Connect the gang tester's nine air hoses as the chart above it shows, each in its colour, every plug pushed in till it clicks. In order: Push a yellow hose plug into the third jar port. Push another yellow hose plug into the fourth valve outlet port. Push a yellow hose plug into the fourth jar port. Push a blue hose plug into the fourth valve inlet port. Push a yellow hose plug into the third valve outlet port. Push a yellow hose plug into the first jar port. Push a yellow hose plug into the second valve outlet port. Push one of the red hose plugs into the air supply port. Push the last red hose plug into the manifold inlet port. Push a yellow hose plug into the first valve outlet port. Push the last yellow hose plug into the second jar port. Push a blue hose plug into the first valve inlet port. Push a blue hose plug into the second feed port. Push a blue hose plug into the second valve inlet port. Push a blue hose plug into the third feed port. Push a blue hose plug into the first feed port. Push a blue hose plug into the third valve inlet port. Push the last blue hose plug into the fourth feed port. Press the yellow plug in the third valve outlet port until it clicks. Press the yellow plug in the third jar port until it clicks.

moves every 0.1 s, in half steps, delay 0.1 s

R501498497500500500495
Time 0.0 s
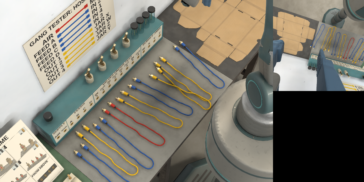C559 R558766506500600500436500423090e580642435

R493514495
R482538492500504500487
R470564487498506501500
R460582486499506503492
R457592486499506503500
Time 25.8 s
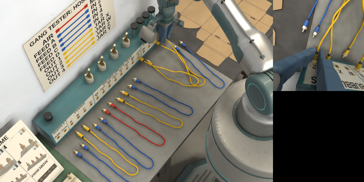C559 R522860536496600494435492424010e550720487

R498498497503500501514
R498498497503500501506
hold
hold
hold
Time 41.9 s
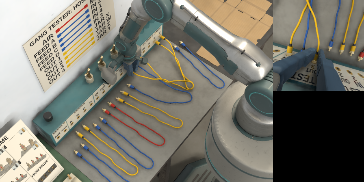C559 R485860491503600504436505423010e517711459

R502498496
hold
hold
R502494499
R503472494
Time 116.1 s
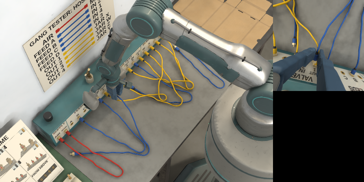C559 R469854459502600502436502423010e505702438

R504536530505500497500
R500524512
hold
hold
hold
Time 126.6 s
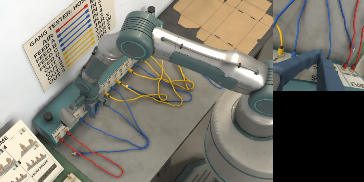C559 R449853440496600494438493422000e500706429

R579496577500488500500
R580500574500488500504
R580500574500488500500
R581500576502486499505
R582502575501486497500
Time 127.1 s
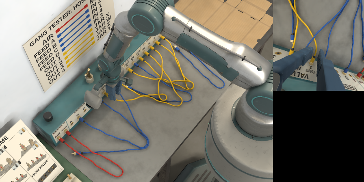C559 R468853459495600493447492416018e508702442

R573502566502490499503
R558500552502492499500
R537500532
R516498512500498500500
hold
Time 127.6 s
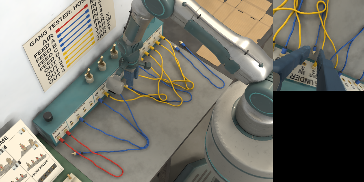C559 R485853475496600493455492411026e517701456

hold
hold
R502498499
hold
R501498497
hold
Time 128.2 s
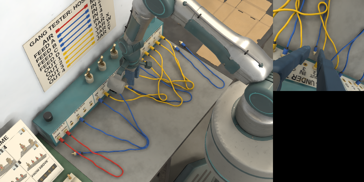C559 R485853475496600493455492411026e517701456

hold
hold
R511510515500500500494
R519526528502498499493
R516548523
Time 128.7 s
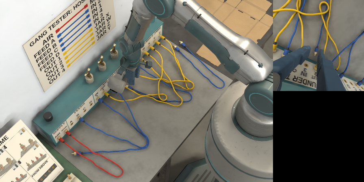C559 R486855477497600493455493411021e517702456

R504556507500500500500
R494542482
R485522467
R487518470
R494524485
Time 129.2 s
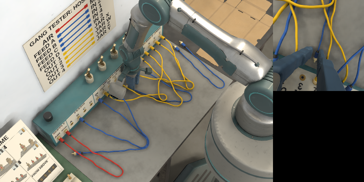C559 R485866475497600493456493411019e515712458

R500520496
R503514498
R502506499
hold
hold
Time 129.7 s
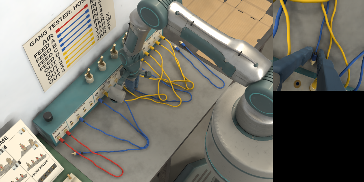C559 R485870474497600493456493411019e513716457

R503504498485500506497
R501504497473500513500
R502504499480500509500
hold
R501504497500500500484
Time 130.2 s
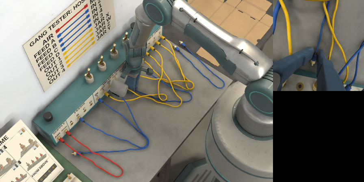C559 R485870474491598480457478413016e517719462

hold
hold
hold
hold
hold
R508484498
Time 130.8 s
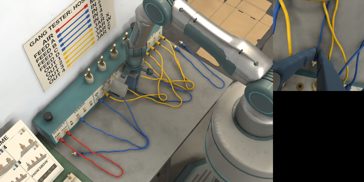C559 R485870474490598480457478413010e517719463

R516462495
R519438496
R519424496
R512426497
R506440499
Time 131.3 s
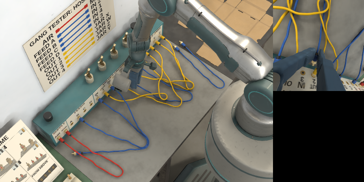C559 R488857473490598481457478412010e520707462

R502466499
hold
R501496497
hold
hold
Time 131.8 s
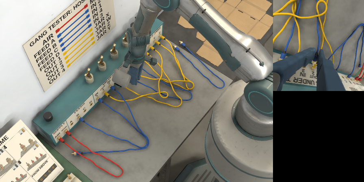C559 R488851473491598480457478413010e522700460

hold
R486500483502502499500
R466500464503506498500
R448500447505508497500
R436498438506510499500
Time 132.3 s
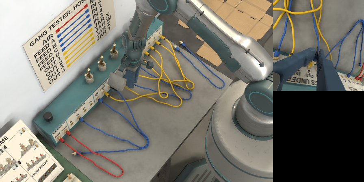C559 R483851468491598482454480414010e519700457

R430498432506512499500
R432498431506512499500
R432500431505512497500
R433500432505512497500
R433500432505512497500
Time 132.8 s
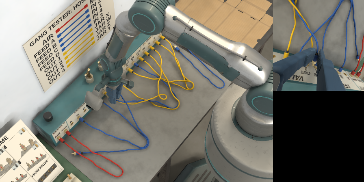C559 R464852450493599489444487418010e507701440

R434500434505512497500
R436510442505510497500
R442520455503508498500
R459532477503506501500
R476532495
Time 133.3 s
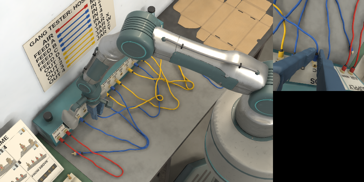C559 R447855435496600495436493423010e498708425

R492520502
hold
hold
R502496499
R500498500
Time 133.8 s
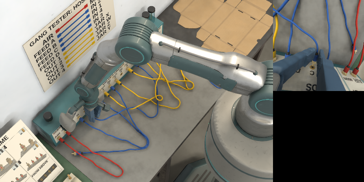C559 R445859435495600495436493424010e497714424

R499498503
R496500505
R494500506
R492498507
R490496510
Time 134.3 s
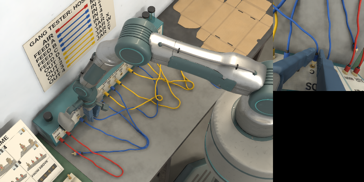C559 R443860436495600495436493423010e496715424

R488496511
R486496512500500500500
R485496513
R485496513
hold
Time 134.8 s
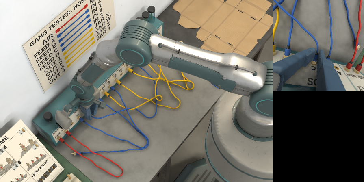C559 R441860438497600494436494424010e496718425

hold
R495498503
R497498499500500504515
R499498498499500503506
hold
hold
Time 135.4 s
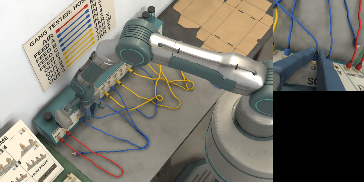C559 R441860438496600494436493424020e496717425

hold
hold
R502492499
R503470494
R506452483499498503500
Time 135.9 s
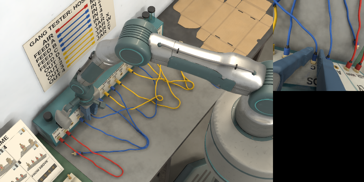C559 R441860438496600494436493424016e496717425

R508460447492492507504
R510484409487486510500
R510498393484484512500
R510506397483484510500
R509530432488490507500
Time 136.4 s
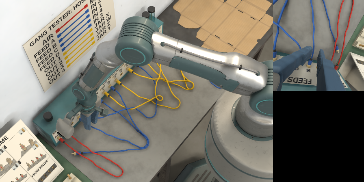C559 R442853420490598486443482420020e497708418

R505552469493494504500
R500556488497494502500
R496544489498490501500
R493522483498486501500
R492504482498482501500
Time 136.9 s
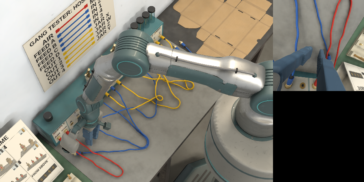C559 R442865410488597479451476416020e494718415

R489496481501480502500
R489496481500478500504
R491498480500478500500
R488498479500480500500
R488496479500480500500
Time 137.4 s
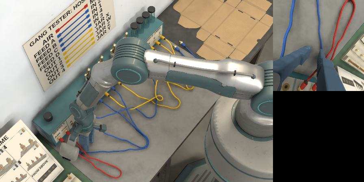C559 R439866405493597477468476408024e492721412

R491496480498478501500
R489496481498478501500
R488496479500480500500
R491498480500482500500
R493498483500484500500
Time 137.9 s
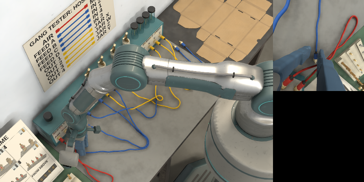C559 R435866399497597476487476404024e491725408

R495496491501490502500
hold
R503496501498500501500
hold
hold
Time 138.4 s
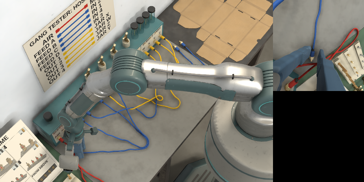C559 R434866397499597476495476403024e491726407

R503510501
R502520503500498500500
R504522502
R503514501
hold
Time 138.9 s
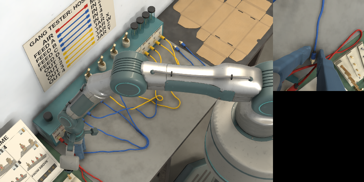C559 R433869398499597475495475403023e491730407

hold
R503506498500500500477
hold
hold
hold
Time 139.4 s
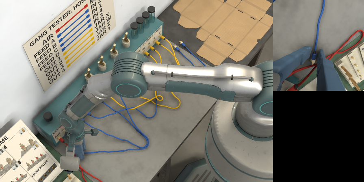C559 R433870398499597477495477403020e491730407

hold
hold
hold
hold
R512498500502508499500
R520492502504514500500
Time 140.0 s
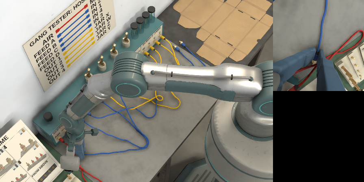C559 R434870398499597476495476403010e491731407

R529490506506518499500
R531488510509522499500
R527490515511524498500
R518490520511526498500
R516492523510528497500
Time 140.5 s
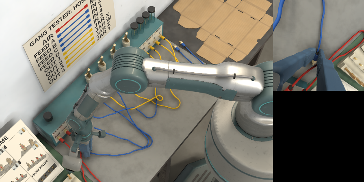C559 R440868401496599485473484405010e491722406

R514492524510528497500
R514492524510528497500
R515490526511528496500
R510488529510528494500
R502484531509528495500
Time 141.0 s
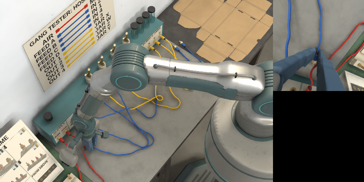C559 R443867407497600494450493414010e492719406

R474470543509524495500
R449458552507520496500
R444466551503512498500
R456480539
R477490520
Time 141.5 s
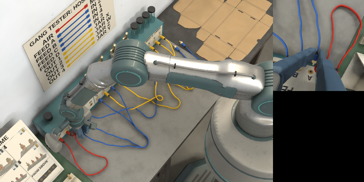C559 R434861419501600499436500423010e492720410

R492494507
hold
hold
hold
R503496501
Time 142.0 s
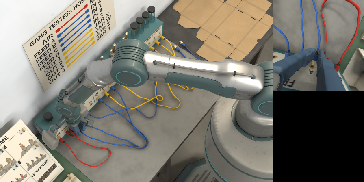C559 R432860420500600500436500423010e492722411

R503496501500502500500
R502496503
R499496505500500500500
R495496507
R493496508
R492496509
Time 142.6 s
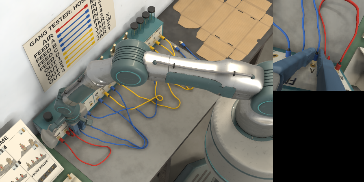C559 R431860422500600500435500424010e492723412

R490496510
R487496514
R486496515
hold
hold
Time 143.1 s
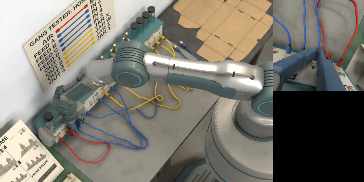C559 R428860424501600499436500424010e492726413

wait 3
R498496504
R502496499501500502514
R502496499501500502506
hold
R502496499
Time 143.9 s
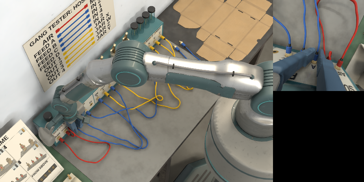C559 R428860424501600500436500423010e492725413

hold
hold
hold
hold
R504492500
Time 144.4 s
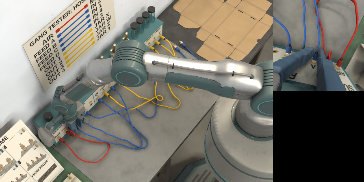C559 R428860423500600500436500423016e492725413

R507470500
R516450507
R542458533498502501500
R572480560498504501504
R584494574
